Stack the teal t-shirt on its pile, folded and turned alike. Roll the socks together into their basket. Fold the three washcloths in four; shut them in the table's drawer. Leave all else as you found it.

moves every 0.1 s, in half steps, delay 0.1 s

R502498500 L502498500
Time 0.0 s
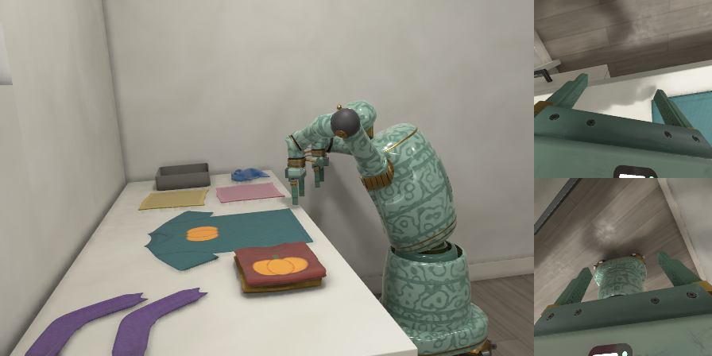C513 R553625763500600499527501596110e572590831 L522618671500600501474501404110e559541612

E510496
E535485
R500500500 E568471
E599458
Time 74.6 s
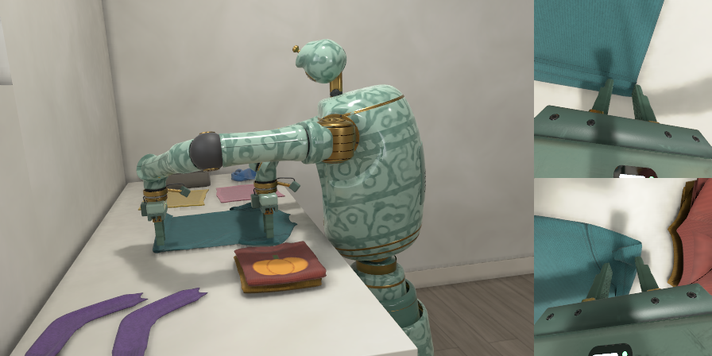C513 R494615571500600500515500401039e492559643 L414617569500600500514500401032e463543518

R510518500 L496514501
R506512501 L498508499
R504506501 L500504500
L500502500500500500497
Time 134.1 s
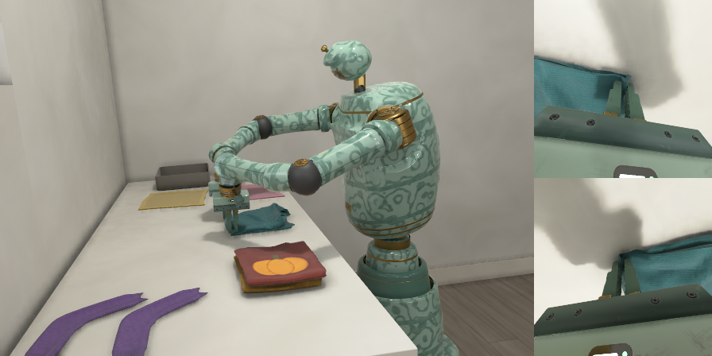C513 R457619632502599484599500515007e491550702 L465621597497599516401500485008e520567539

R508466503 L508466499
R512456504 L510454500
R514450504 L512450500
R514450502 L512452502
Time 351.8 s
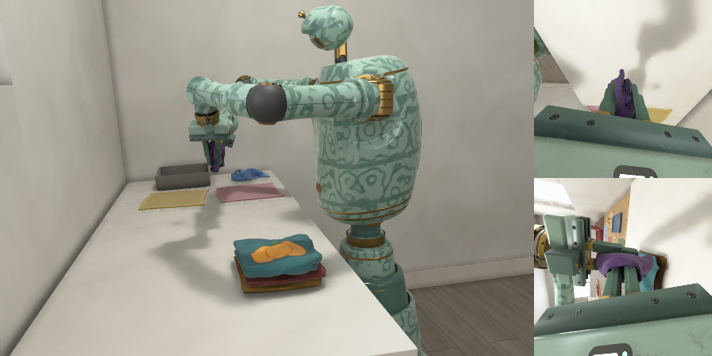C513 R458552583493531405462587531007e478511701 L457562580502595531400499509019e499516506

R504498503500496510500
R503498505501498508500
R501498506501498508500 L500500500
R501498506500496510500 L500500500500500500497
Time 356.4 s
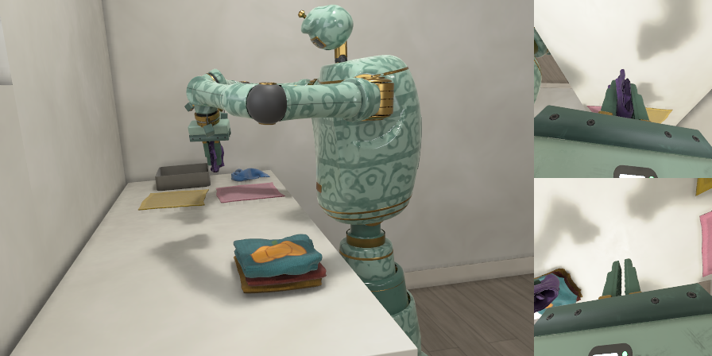C513 R452557626493600494496506600007e476517698 L457562581502595531400499510016e499516506

R512490512508486491500e497504493
R507492507505492495500e499502496
R503496505502496498500
hold
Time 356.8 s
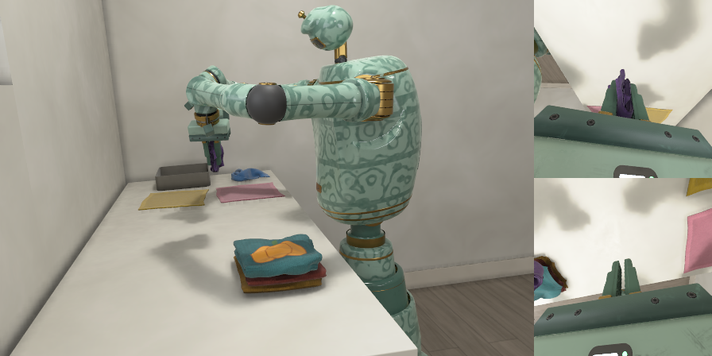C513 R455555629500600500486500599007e475518696 L457562581502595531400499510016e499516506

R502500500
hold
hold
B501498497
B502492489
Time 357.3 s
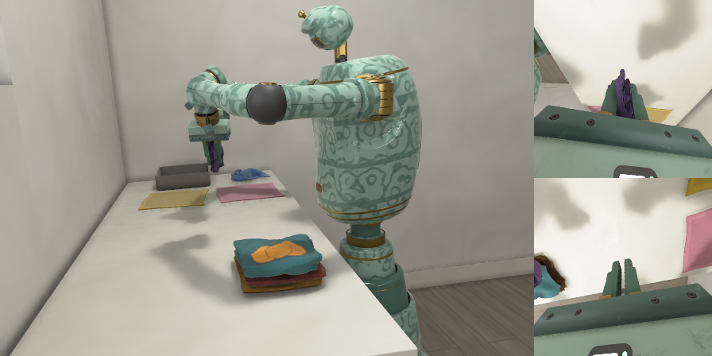C513 R455555629500600500485500599007e475518696 L457562581502595531400499510016e499516506

B505482478
B508472466
B510463455
B511456446
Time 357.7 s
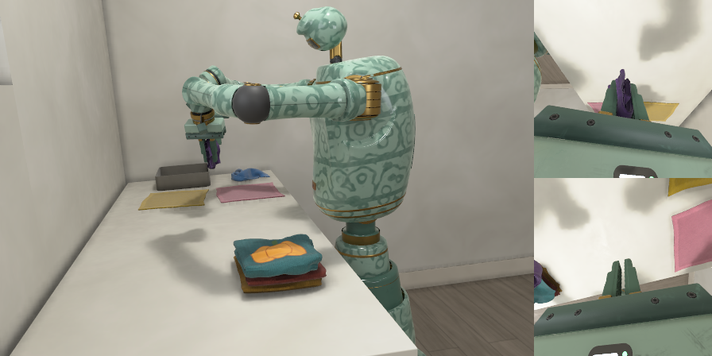C513 R454555646500600500493500600007e478518708 L452562598505595531401499517016e490516517

B512449437
B514444430
B514440425
B515437422
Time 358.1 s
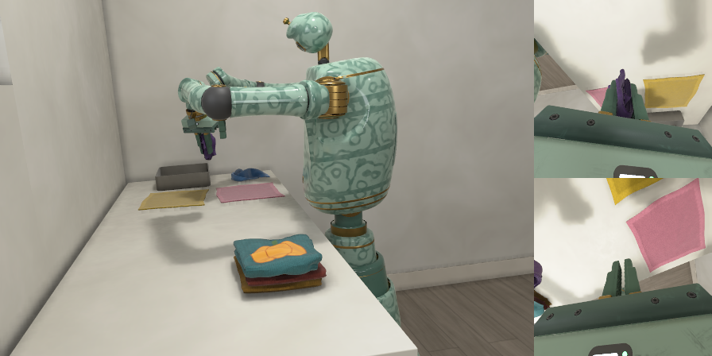C513 R455555690500600500512500599007e490518744 L444562642510595529407499536016e468516553

L504498499 B515435420
B515435420
B514437422
B514441427
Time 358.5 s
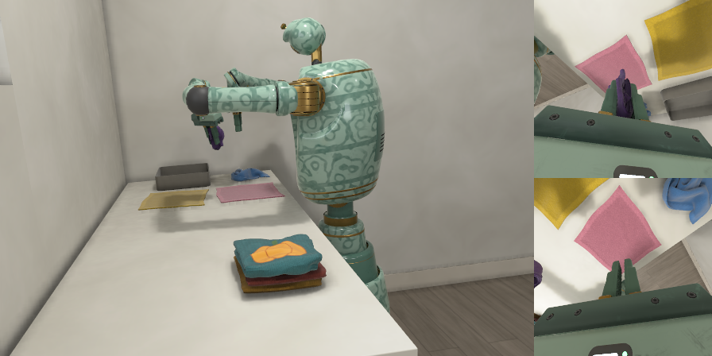C513 R468555742500600500535500594007e515518786 L446562699517595526418500557016e448516606

B513446433
B512452441
B510460450
B509468460
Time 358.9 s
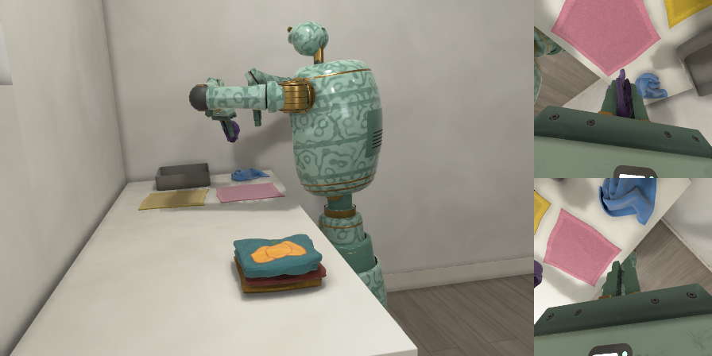C513 R488555781500600500552500585007e543518817 L458562743521595522430500571016e442516654

B506476471
B504486482
hold
hold
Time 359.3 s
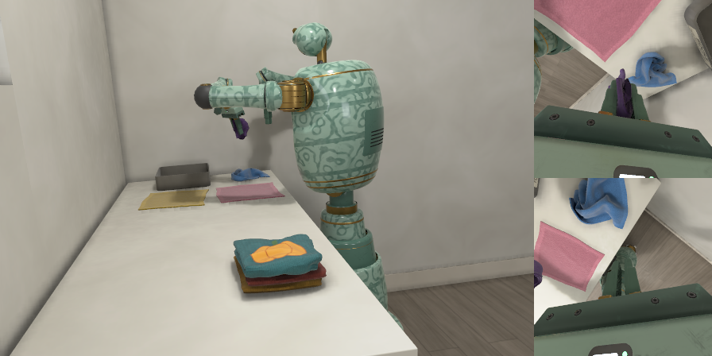C513 R498555796500600500559501581007e558518829 L465562760523595520435499576016e443516676

hold
hold
hold
hold
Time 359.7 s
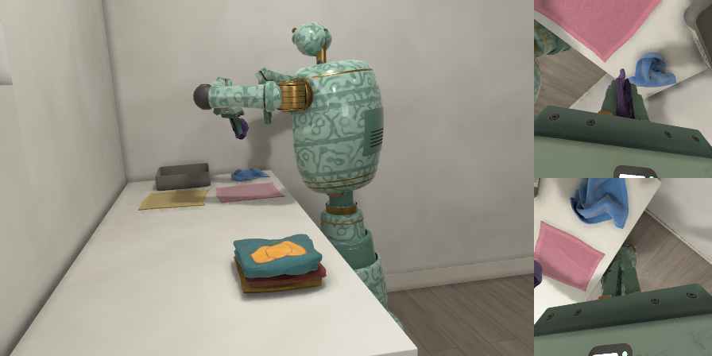C513 R497555795500600500558500581007e558518829 L464562759523595520435499576016e442516676

hold
R500508497e504484502 L499508498e498510501
R501524502e506474505 L500524500e494530502
R500542503499500498500e506480508 L500542500e490546502
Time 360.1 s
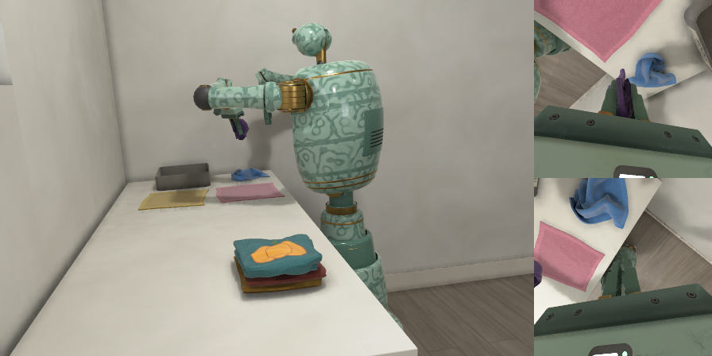C513 R497557795500600500558500581007e559517829 L464563759523595520435499576016e442517676

R498552501e503496508 L500554500499500498500e488556504
R500550500e500506507 L498552501e488554504
R503542500e500514507 L502544499e488550504
R503540500e499516506 L502538499e487548502
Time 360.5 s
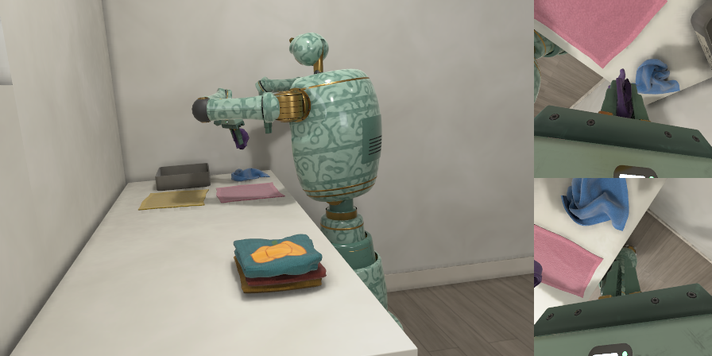C513 R497568795501600500558500581007e559515830 L464575759524595520435500576016e440528677

R502536499e499514506 L502536499e487546502
R502532499e499512506 L502532499e488544504
R502518499e501502502 L502518499501500502500e488534504
R503502498501500502500e502492499 L503502498e494516502
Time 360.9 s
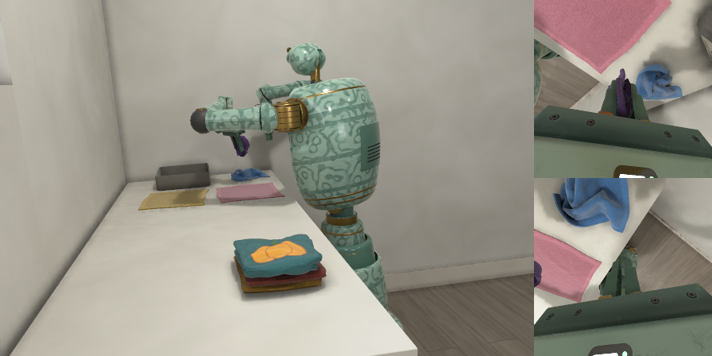C513 R497575795500600500558500581007e559519832 L464582759524595520435500576016e437538677

Re502492499
hold
hold
hold
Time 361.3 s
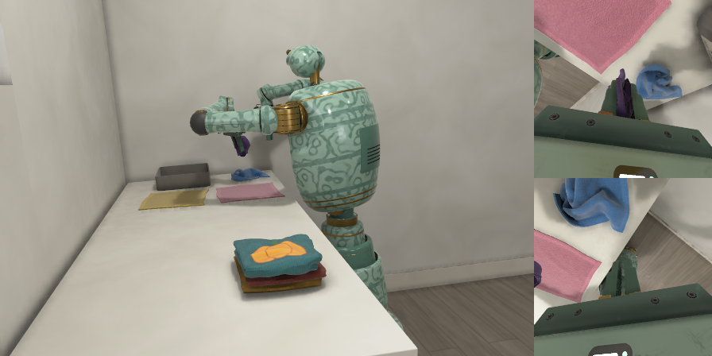C513 R497575795500600500558500581007e559517832 L465582759523595521435499576016e436540677

hold
hold
L483500504501504504500
L462500509502508506500
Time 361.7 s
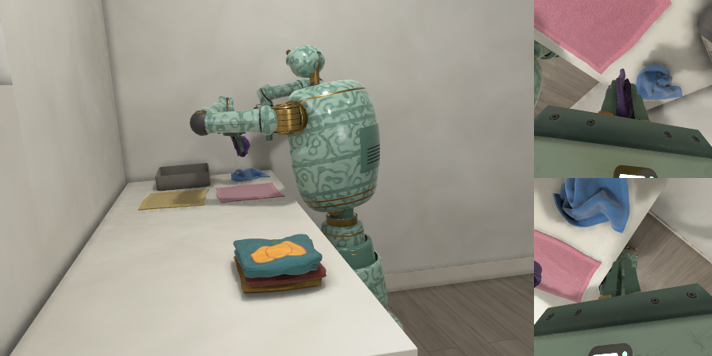C513 R497575795500600500558500581007e559518832 L464582759523595520435499576016e436540677

L443500516502512510500
L431502519505514514500
L426502520505516514500
L426502520503516515500
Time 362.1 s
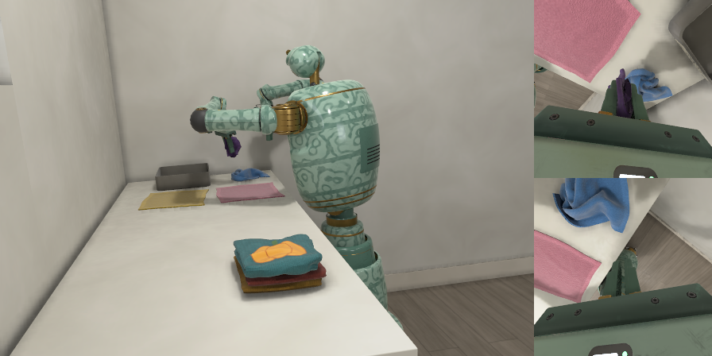C513 R497575795500600500558500581007e559518832 L451582762517596521443492582016e437538679

L426504523504516517500
L427504525504516517500
L428504523506514515500
L430506525506514515500
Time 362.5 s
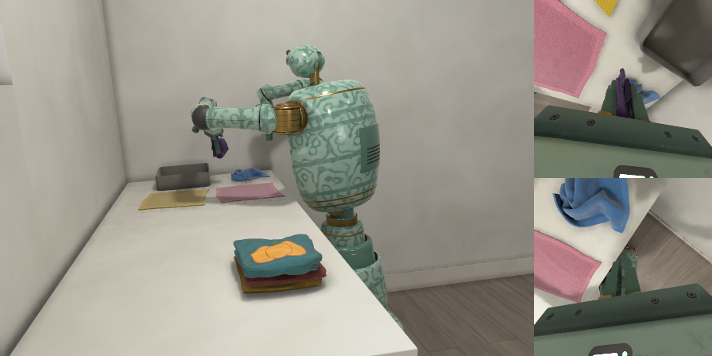C513 R497575795500600500558500581007e559518832 L436583767509597522454485587016e438536683

L431510527509516516500
L432512528512518516500
L433518530514518517500
L434524532517518517500
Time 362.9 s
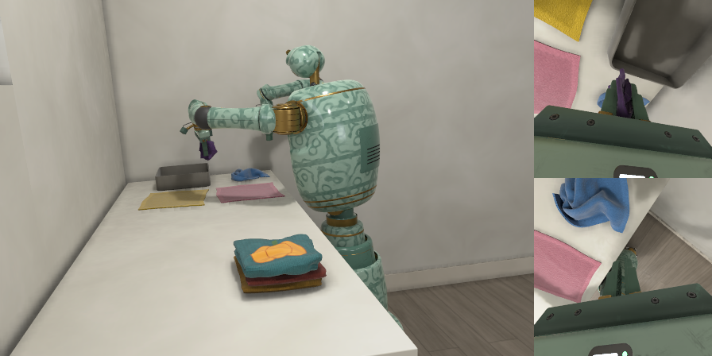C513 R497575795500600500558500581007e559518832 L421586773502596528467474591016e439536688

L435528533517518517500
L438530534516518516500
L452526529512514514500
L468518520510510510500
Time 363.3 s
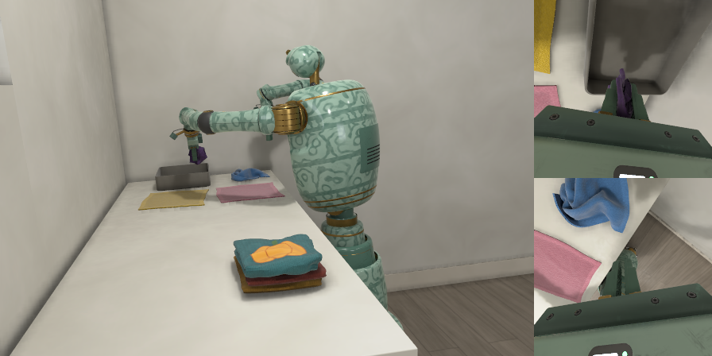C513 R497575795500600500558500581007e559518832 L407592780496592538482462591016e441541693

L485508510
L494502502
L500500500501500502500
hold
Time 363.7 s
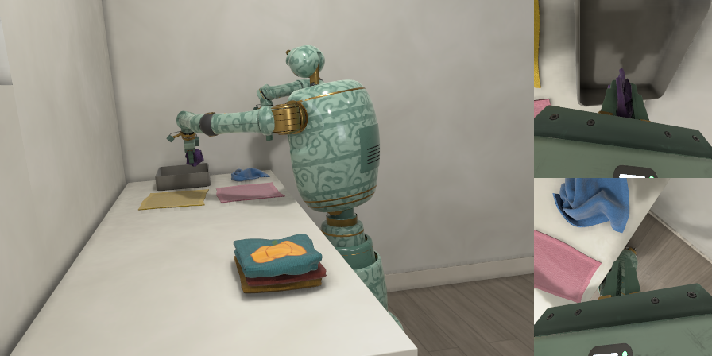C513 R497575795500600500558500581007e559518832 L404594782494591541486459590016e443544696

hold
hold
hold
hold
hold
hold
hold
hold
hold
hold
hold
L500498500
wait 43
L501508502
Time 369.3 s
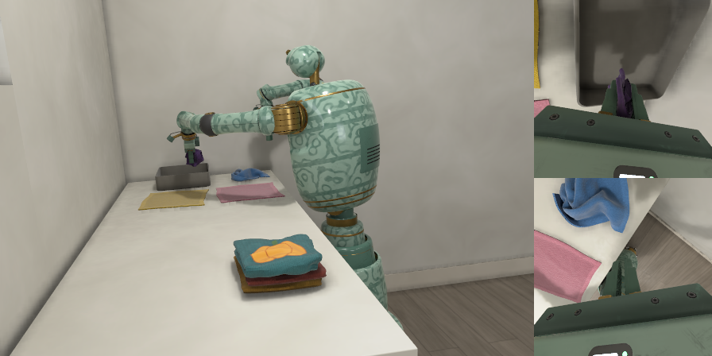C513 R497575795500600500558500581007e559518832 L404594782494591541486458590016e443544696

L502520506
L501532512497500500500
L502538516496500501500
L500542517496500501500
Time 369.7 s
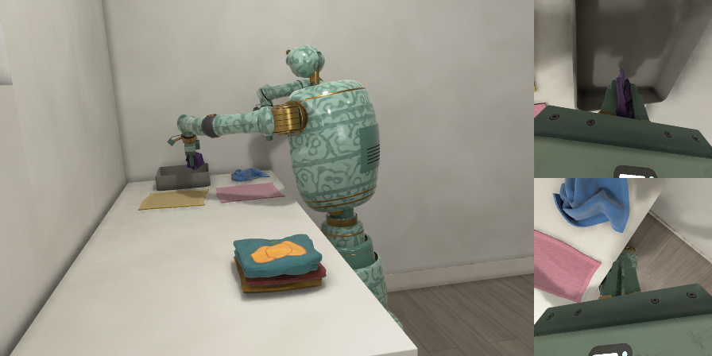C513 R497575795500600500558500581007e559518832 L404599784495592540486460590016e444546699

L499542516
L499534513498500501500
L501520509498500501500
L501510504
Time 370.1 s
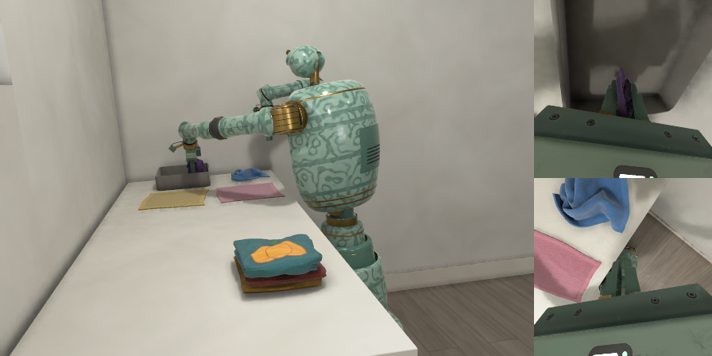C513 R497575795500600500558500581007e559518832 L404607787494592538486462591016e450549707

hold
hold
hold
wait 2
L500498497
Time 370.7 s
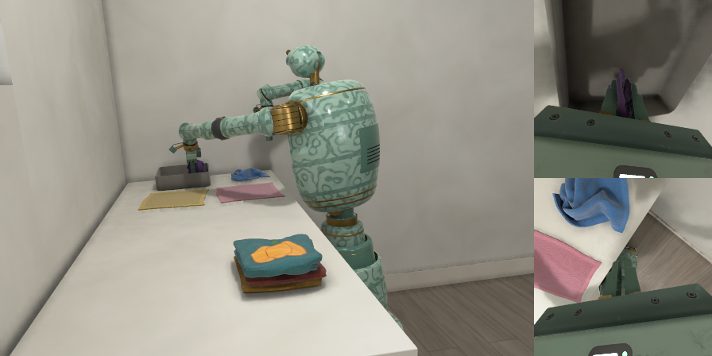C513 R497575795500600500558500581007e559518832 L404608787494592538486462591016e452550710

hold
hold
hold
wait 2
L501502502
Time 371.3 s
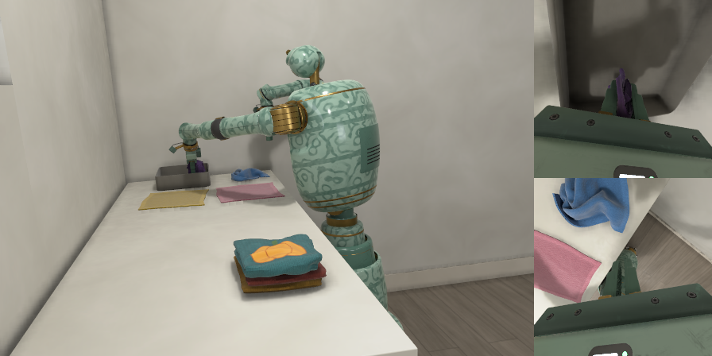C513 R497575795500600500558500581007e559518832 L404608787494592538486462591016e452550709

L503508500
L503510500
L500510497
L502510499
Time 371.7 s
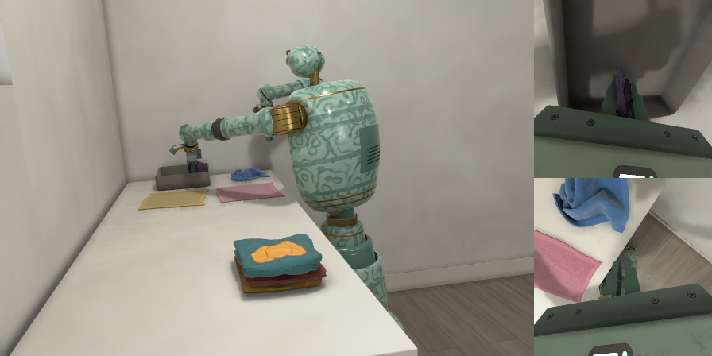C513 R497575795500600500558500581007e559518832 L404610787494592538486462591016e452550710

L502510499498502501500
L501510502
L503510500
L502510499500500500500
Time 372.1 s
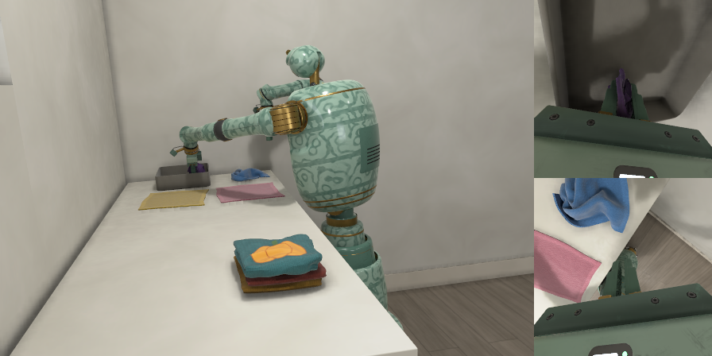C513 R497575795500600500558500581007e559518832 L404613787494593537487463592016e454551712

L502510499
L502508499
L503506493500500500500
L503506490
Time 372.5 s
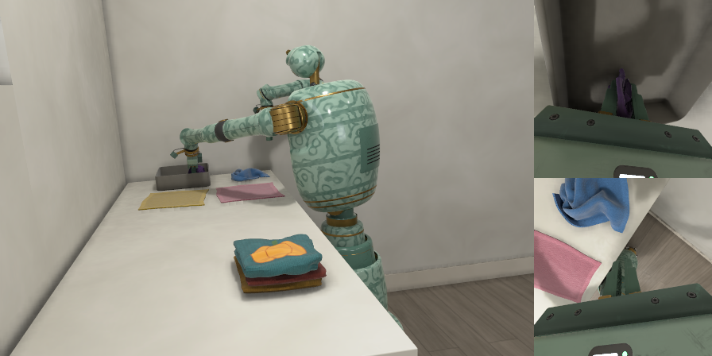C513 R497575795500600500558500581007e559518832 L405615787494593537487463592016e455553713

L502506489
L503504490
L504502488
L504502488
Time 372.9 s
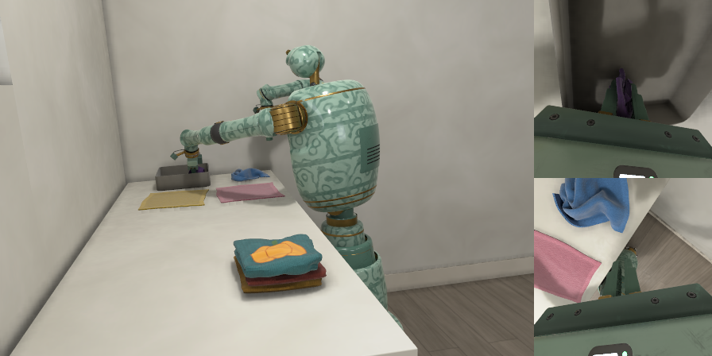C513 R497575795500600500558500581007e559518832 L405616785494593537487463592016e451554707

L504502488
L503502490
hold
hold
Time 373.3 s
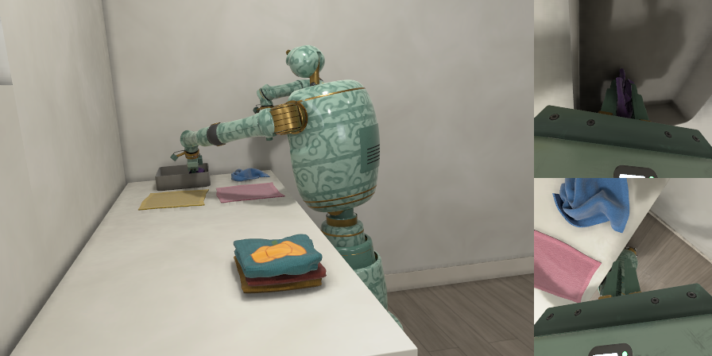C513 R497575795500600500558500581007e559518832 L405617783494593537487463592016e448555703

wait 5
L500500497
L501502494
L501504492
L503504490
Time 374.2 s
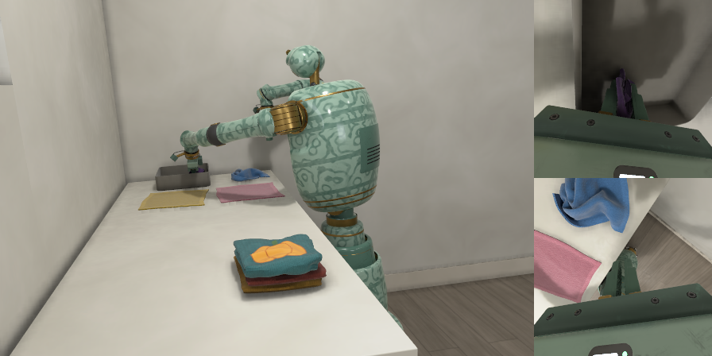C513 R497575795500600500558500581007e559518832 L405617782494593537487463592016e447555702

L503504490
L503504493
hold
hold
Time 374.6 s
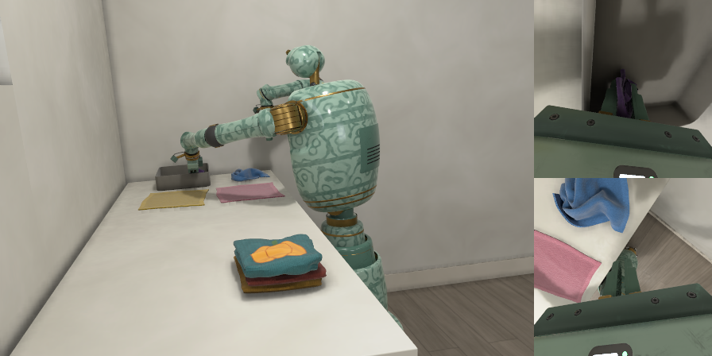C513 R497575795500600500558500581007e559518832 L406618781494593537487463592016e446556699

hold
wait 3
L501498502
L501496504
L499496506500500500507
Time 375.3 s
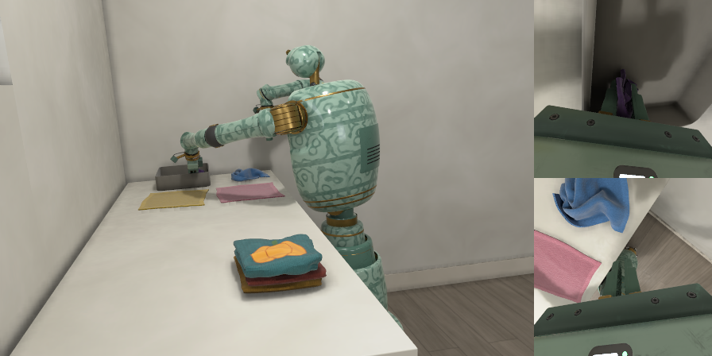C513 R497575795500600500558500581007e559518832 L406618781494593537487463592016e446556699

L499496506
L499496506502500499509
L501496504
L501496504500500500509
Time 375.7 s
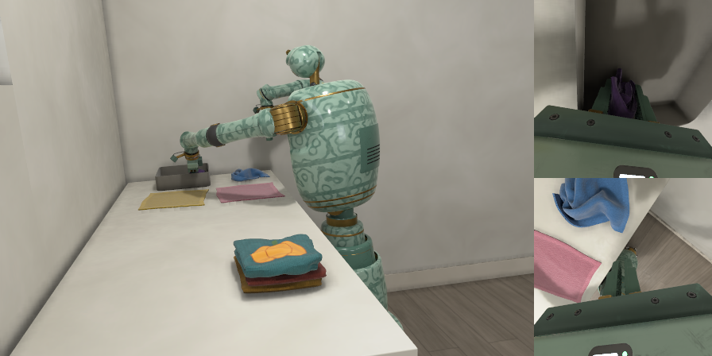C513 R497575795500600500558500581007e559518832 L405618782495593537486462592033e447555702

L500496507
L500494507500500500509
L499496506
L499496506500500500509
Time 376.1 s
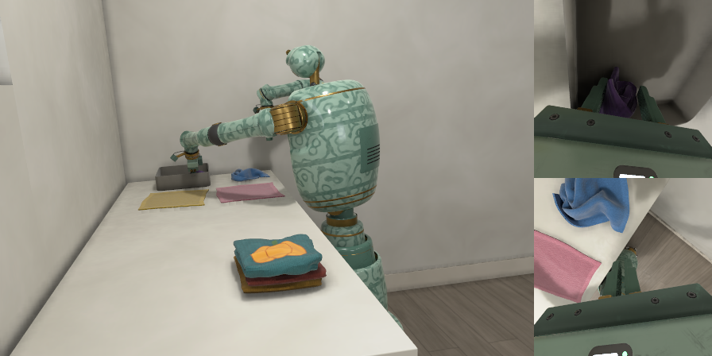C513 R497575795500600500558500581007e559518832 L405617784495593537486462592051e449555704

L502496506
L501496504500500500504
L500496503
L500496503
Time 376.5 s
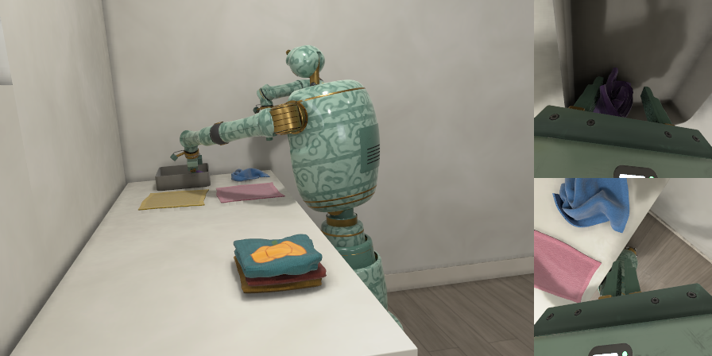C513 R497575795500600500558500581007e559518832 L405617785495593537486463592064e450554707

L500498503
hold
hold
hold
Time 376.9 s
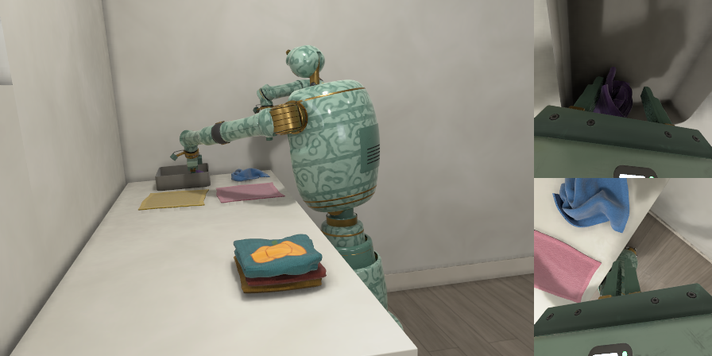C513 R497575795500600500558500581007e559518832 L405617785495593537486463592064e452554708

L493498497499500506500
L484498494500500510500
L477496492499498513500
L471494491497498517500
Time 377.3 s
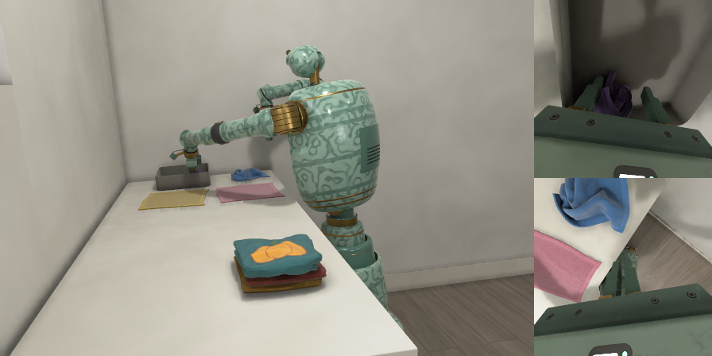C513 R497575795500600500558500581007e559518832 L403616785491593537488462592064e451554707

L467490491497500517500
L469486490497500517500
L479482491499500513500
L490478490500500507500
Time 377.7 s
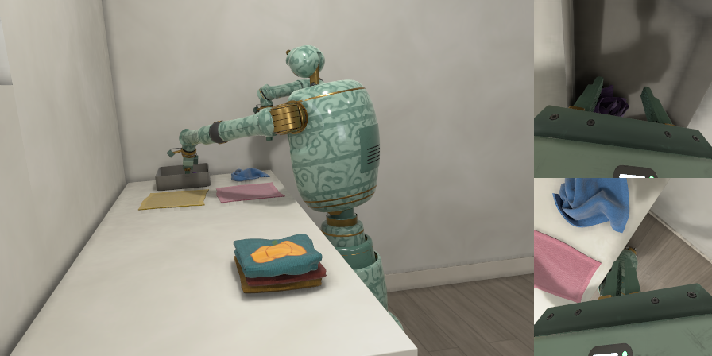C513 R497575795500600500558500581007e559518832 L396614783480592535492463593064e450553706

L498474490500500503500
L500470490
L503466490
L502466489500500497500
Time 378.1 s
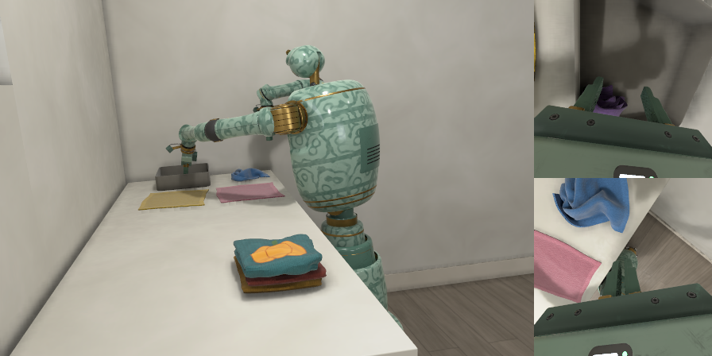C513 R497575795500600500558500581007e559518832 L395609781478591535493463593064e446550701

L505470489500500493500
L506470491501500492500
L508472494502500489500
L510470493502500489500
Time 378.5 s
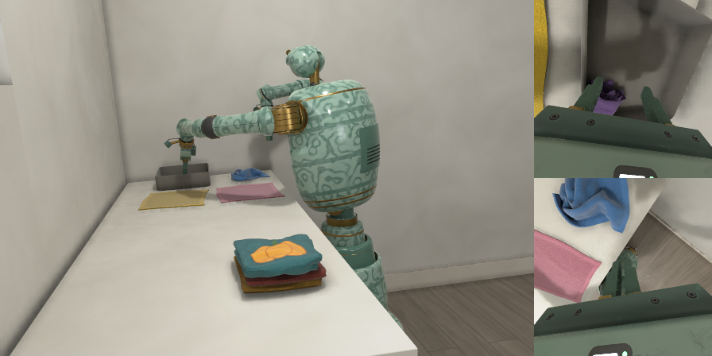C513 R497575795500600500558500581007e559518832 L396602779482592535491463592064e444547698

L510470493500500490500
L511470492501500492500
L511470492503500490500
L511472492502500489500
